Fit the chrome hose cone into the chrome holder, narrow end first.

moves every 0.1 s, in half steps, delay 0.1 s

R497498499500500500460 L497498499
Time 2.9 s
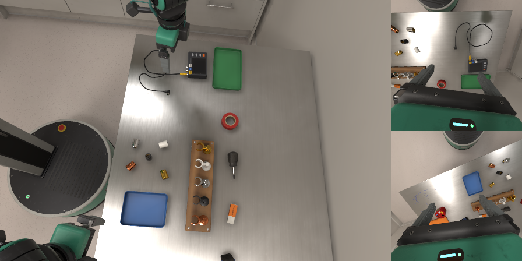C570 R456632233500600500526500596109e385590173 L492647362500600500526500596110e436612434

R498502513500502500460
R500510531500506500460
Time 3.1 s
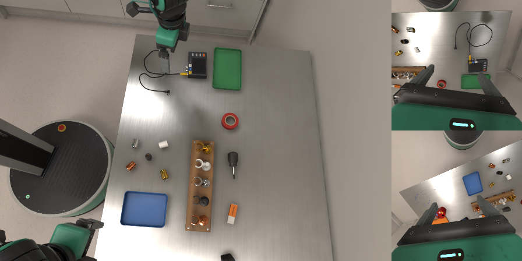C570 R456632234500600500527500596077e386590173 L492647361500600500526500596110e436612434

R502520555500512500463
R504528577500518500500
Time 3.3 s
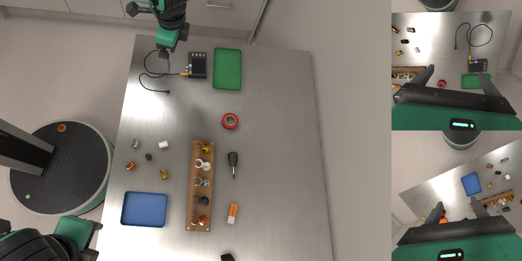C570 R457634239500600500531500595047e389591175 L492647361500600500526500596110e436612434

R503534591500524500500
R503540598499530498500
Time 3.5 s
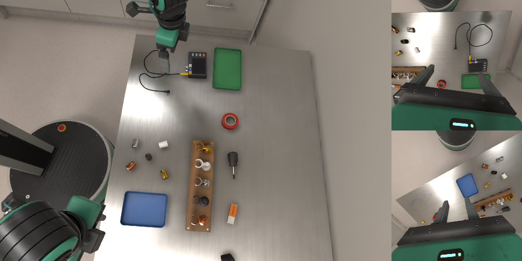C570 R457638249500600500539500592040e394592180 L492647362500600500526500596110e436612434

R503544598499534498500
R503544596500538500500e555510561
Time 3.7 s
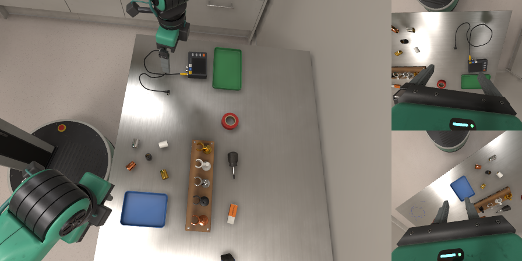C570 R458644262500600499553500585040e400593186 L492647362500600500526500596110e436612434

R504542589502540499500
R503540580502538499500
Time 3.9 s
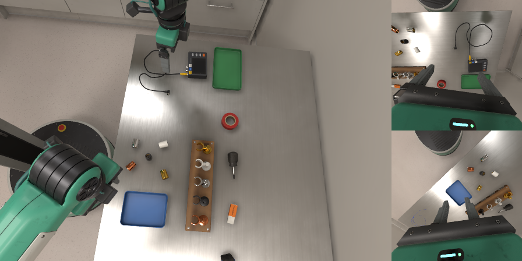C570 R459648269500600500563500578040e405594192 L492647362500600500526500596110e436612434

R503540571502538499500
R502540566499538498500
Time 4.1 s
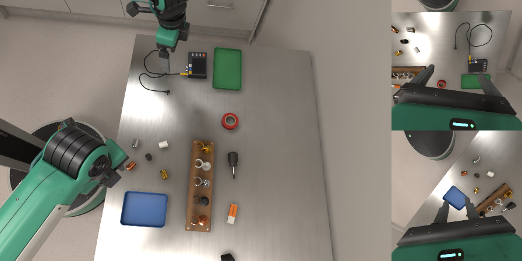C570 R459653279500600500575500566040e409596198 L492647362500600500526500596110e436612434

R501542564499540498500
R502540562502540499500
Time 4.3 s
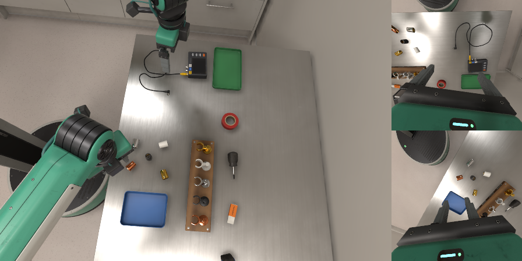C570 R460658286500600499584500554040e413598204 L492647362500600500526500596110e436612434

R503540556502538499500
R501544553500538500500
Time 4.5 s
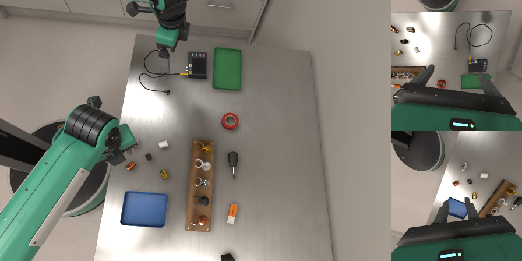C570 R460661291500600500590500545040e416600209 L492647362500600500526500596110e436612434

R501546553499540498500
R500546551501540497500
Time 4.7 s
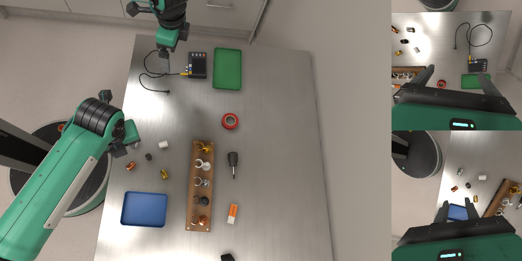C570 R460667297500600499595501531040e418603214 L492647362500600500526500596110e436612434

R499548549502538499500
R501552548502538499500
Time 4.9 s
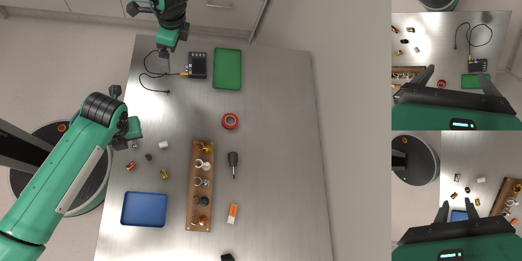C570 R461673304500600500599500513040e420606219 L492647362500600500526500596110e436612434

R502554546501536497500
R502552538499532498500
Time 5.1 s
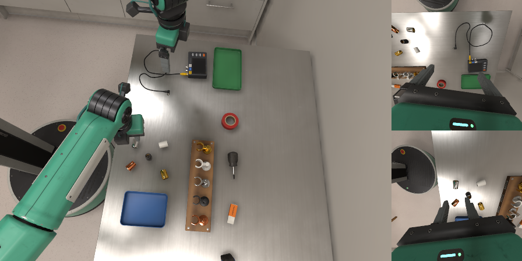C570 R461679309500600500600500500040e422609224 L492647362500600500526500596110e436612434

R500546531500524500500
R500538523502518499500
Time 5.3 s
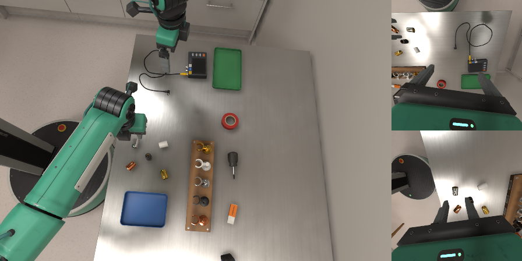C570 R461683311499600499600501493040e423612228 L492647362500600500526500596110e436612434

R499530517502514499500
R497524511500510500500
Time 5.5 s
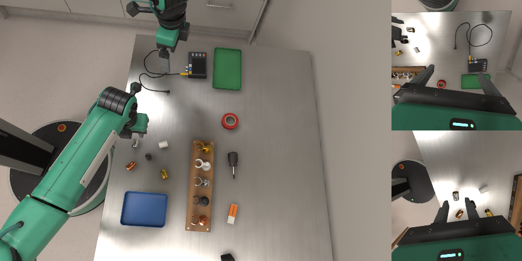C570 R461687314500600500599500487040e423615230 L492647362500600500526500596110e437612434

R499514505
hold
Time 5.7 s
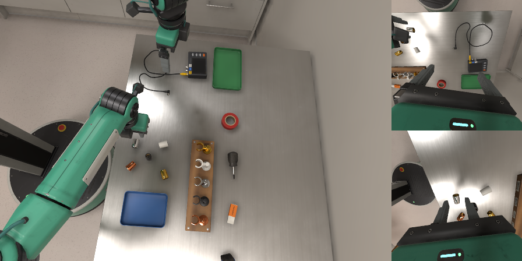C570 R461689315499600500599501485040e423616231 L492647362500600500526500596110e437612434

R497498499501500497500
hold
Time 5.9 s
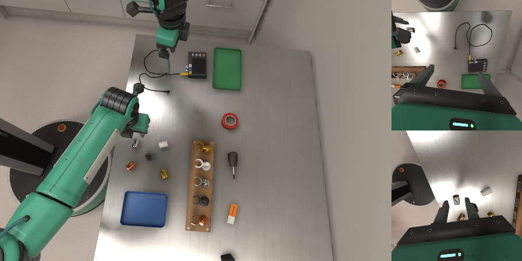C570 R461689315500600500599500485040e423616231 L492647362500600500526500596110e437612434

R497498499
hold
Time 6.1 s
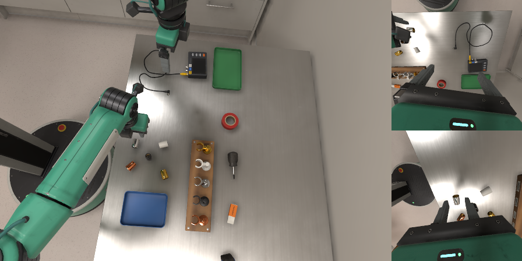C570 R461689315500600500599500485040e423616231 L492647362500600500526500596110e436612434

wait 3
R496496498
hold
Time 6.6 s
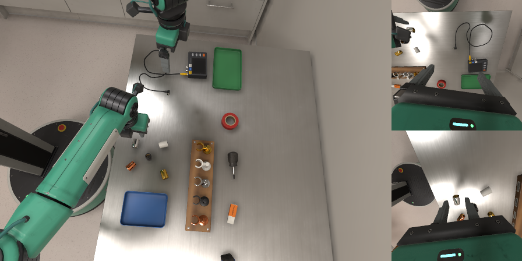C570 R461689315500600500599500485040e423616231 L492647362500600500526500596110e436612434

R496496498
hold
hold
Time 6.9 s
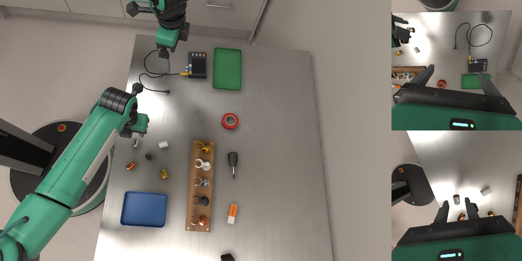C570 R461689314500600500599500485040e423616230 L492647362500600500526500596110e437612434

R496508498491500501500
R494520494481502504500
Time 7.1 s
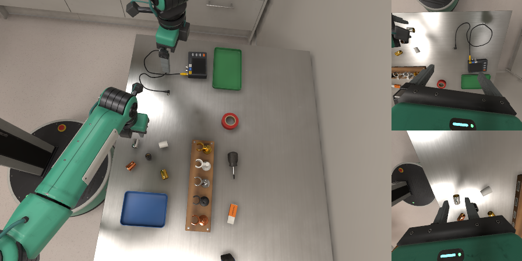C570 R461690314500600496599500485040e423616232 L492647362500600500526500596110e436612434

R494526494473502505500
R497528495465502504500
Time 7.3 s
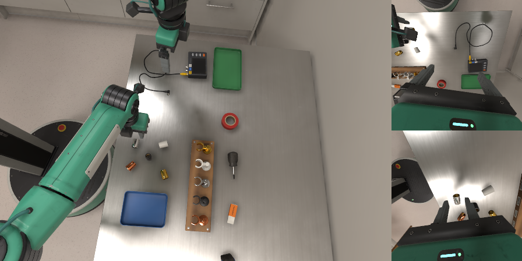C570 R461693314497599485599500484040e424616237 L492647362500600500526500596110e436612434

R497526495464502505500
R495524496464502505500
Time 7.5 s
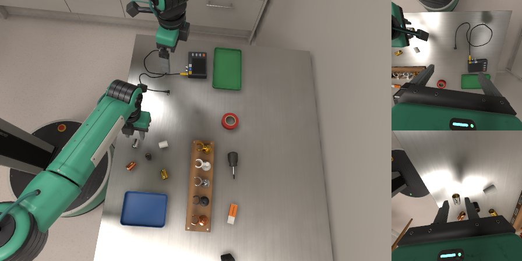C570 R460696313495596472599500483040e425616245 L492647362500600500526500596110e437612434

R497520495470502504500
R496514498478502502500
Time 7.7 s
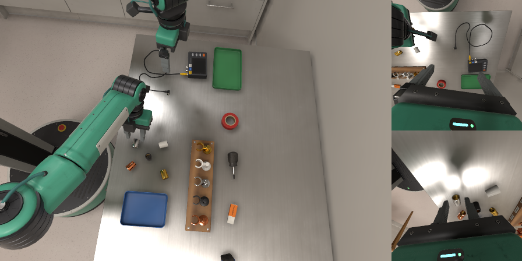C570 R460698313493593464599500483040e425617253 L492647362500600500526500596110e437612434

R498512497485500502500
R499510498488500503500
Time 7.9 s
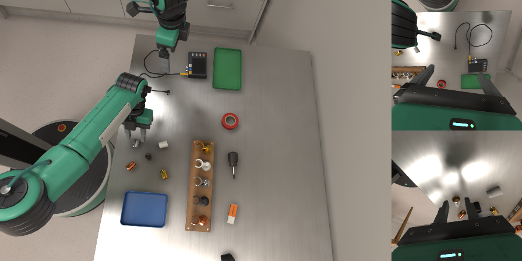C570 R460700313493590458598500483040e425618257 L492647362500600500526500596110e437612434

R496510498491500501500
R497510499496500500500
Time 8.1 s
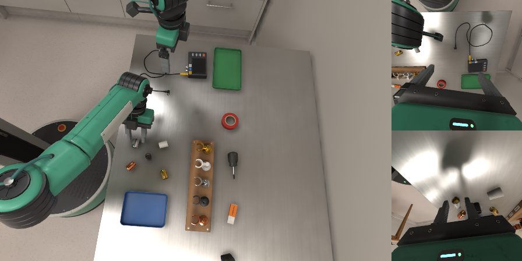C570 R460701313492589455598500483040e424619259 L492647362500600500526500596110e437612434

R499508498497500499500
R498506497
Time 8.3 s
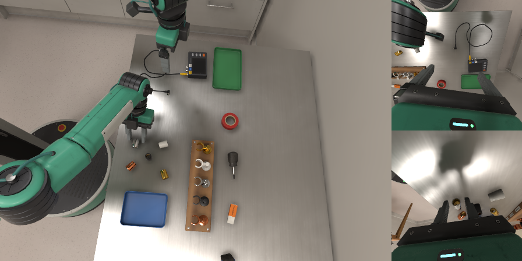C570 R460703313492588454598500483040e424620260 L492647362500600500526500596110e437612434

R496502498
hold
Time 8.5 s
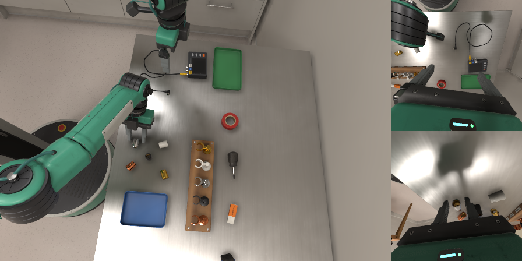C570 R460703313492588453598500483040e424620260 L492647362500600500526500596110e437612434

hold
R497498499500500500460
hold
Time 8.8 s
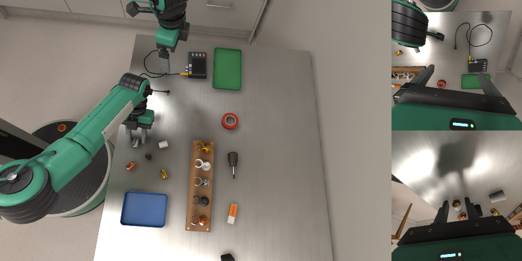C570 R460703313492588453598500483037e424620261 L492647362500600500526500596110e437612434

hold
R499498498
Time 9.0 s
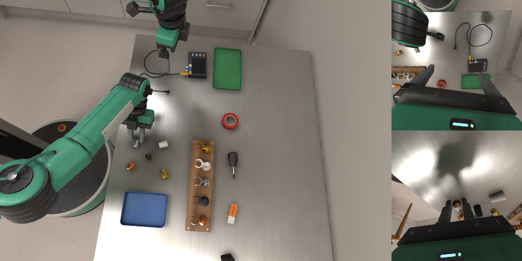C570 R460703313492588453598500483022e424620261 L492647362500600500526500596110e437612434

hold
hold
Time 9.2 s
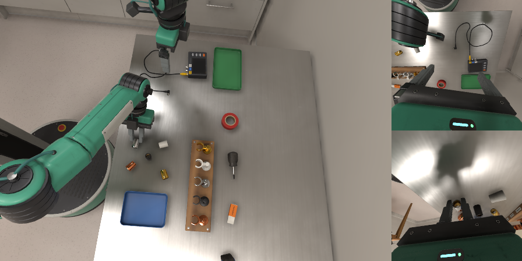C570 R460703313492588453598500483022e424620261 L492647362500600500526500596110e437612434

hold
R498480497504502500500
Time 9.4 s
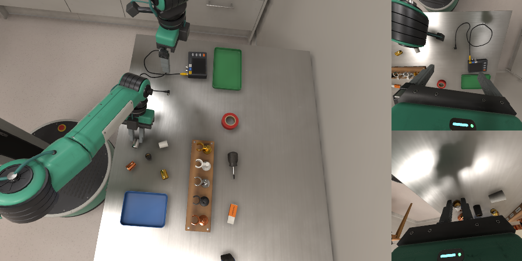C570 R460703313492588454598500482022e424620261 L492647362500600500526500596110e437612434

R501462495508504498500
R508452490517506497500
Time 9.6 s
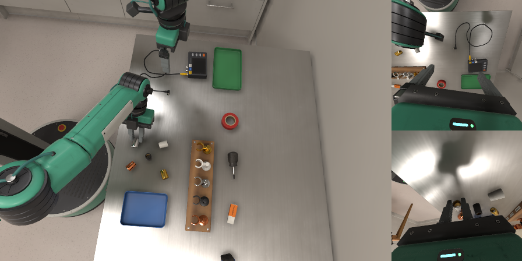C570 R461698313492590457598500481022e425618258 L492647362500600500526500596110e437612434

R513452487525510495500
R518454480531514493500
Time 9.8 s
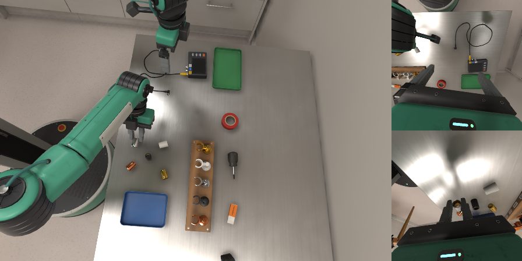C570 R463693311492594467597500477022e425615251 L492647362500600500526500596110e437612434

R520458479534516491500
R522464478536516490500
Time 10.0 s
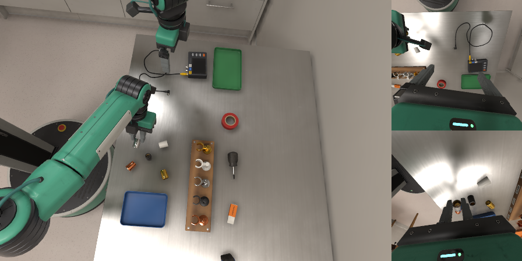C570 R466689309494598480596500471022e425613242 L492647362500600500526500596110e437612434

R522468478535514488500
R522472475533514489500
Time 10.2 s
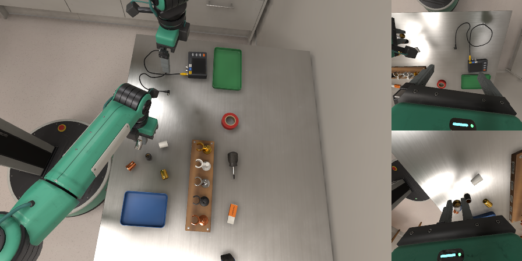C570 R468686307497599490594500467022e424613233 L492647362500600500526500596110e437612434

R523476472532514488500
R525478471533516485500
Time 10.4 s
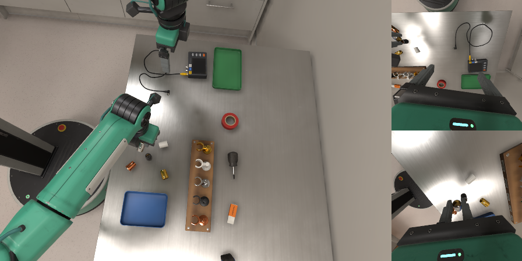C570 R471684304501600502592500462022e422613224 L492647362500600500526500596110e436612434

R525478471533516485500
R525480471533514485500
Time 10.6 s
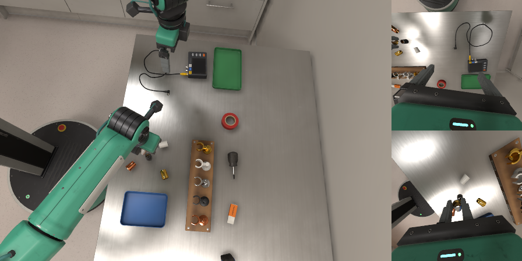C570 R474681300508598516589500455022e419615216 L492647362500600500526500596110e436612434

R525484469532514483500
R525486469533514481500
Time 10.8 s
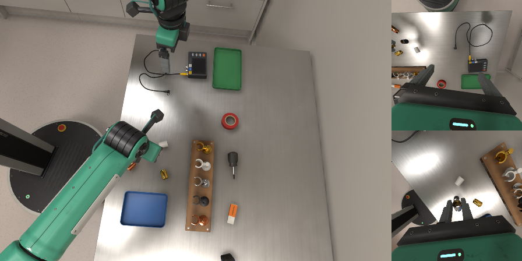C570 R477680298514596525587500452022e415617208 L492647362500600500526500596110e436612434

R524486467533514481500
R526488466531516482500e462528444
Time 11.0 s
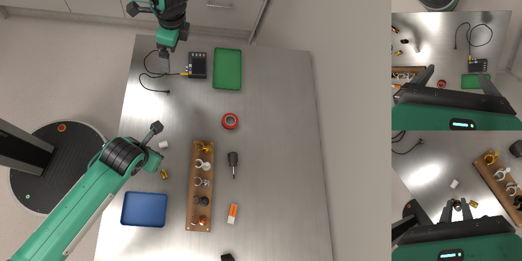C570 R480679294522591535585500447022e411620201 L492647362500600500526500596110e436612434

R528488465530516480500e463526450
R530490464529514478500
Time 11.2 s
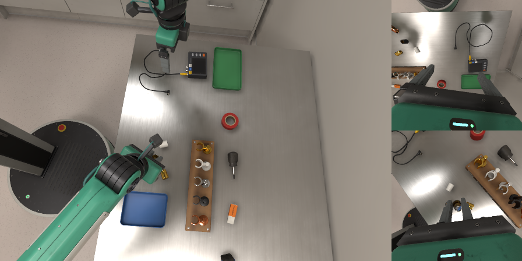C570 R484677290533583545581500441022e407623195 L492647362500600500526500596110e436612434

R529492462529514478500
R530496461528516476500
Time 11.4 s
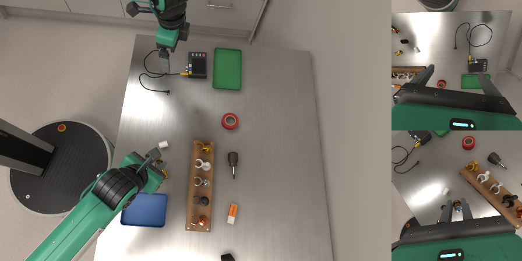C570 R487677287539577550578500438022e402626190 L492647362500600500526500596110e436612434

R529498459528516476500
R529498462524514478500
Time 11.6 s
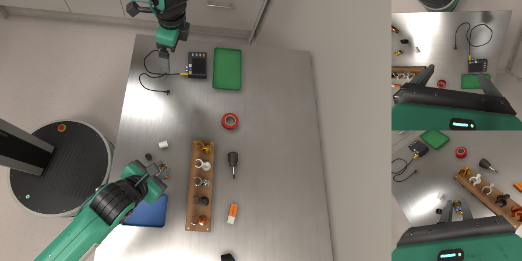C570 R490677282549568554574500433022e397631186 L492647362500600500526500596110e436612434

R528500465521512481500
R525500471516508484500
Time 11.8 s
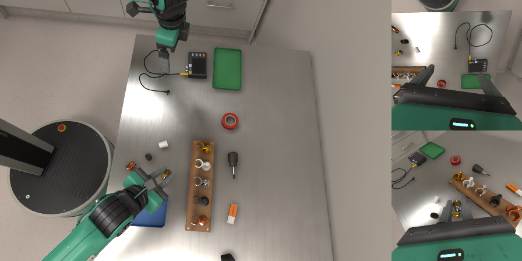C570 R494677278557559557571500429022e394635184 L492647362500600500526500596110e436612434

R519502477511506487500
R515500482508506490500
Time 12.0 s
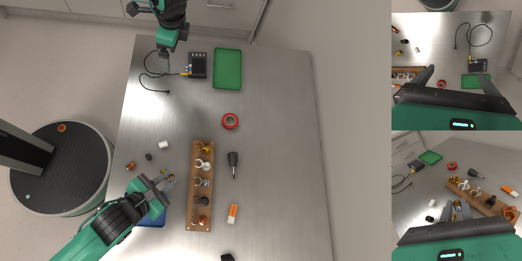C570 R496677276560555558570500428022e392637183 L492647362500600500526500596110e436612434

R511500487506504494500
hold
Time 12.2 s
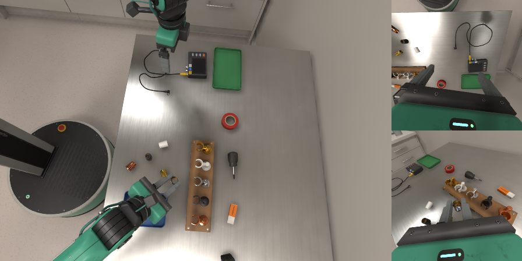C570 R498678274562552558568500427022e391638183 L492647362500600500526500596110e436612434

R498498497
hold
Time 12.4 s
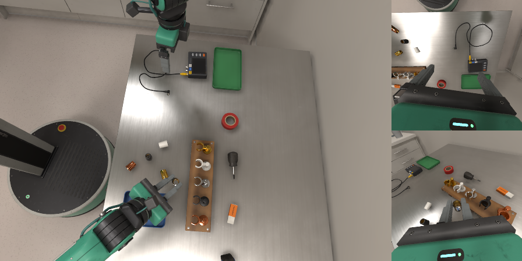C570 R497678274562552558568500427022e391638183 L492647362500600500526500596110e436612434

hold
hold
hold
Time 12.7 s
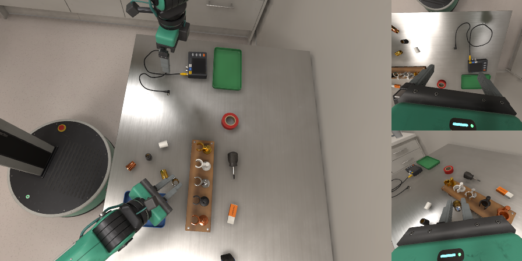C570 R497678274562552558568500427022e391638183 L492647362500600500526500596110e436612434

R497498502
hold
R497498502
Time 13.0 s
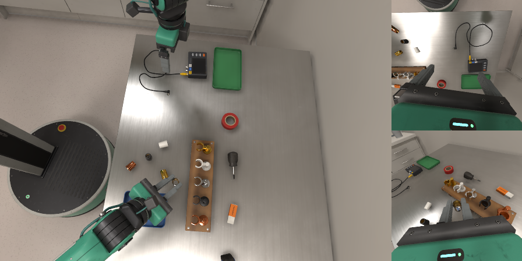C570 R497678274562552558568500427022e391638183 L492647362500600500526500596110e436612434

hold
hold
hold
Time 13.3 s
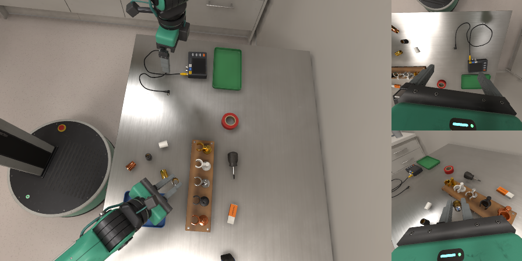C570 R497678274562552558568500427022e391638183 L492647362500600500526500596110e436612434

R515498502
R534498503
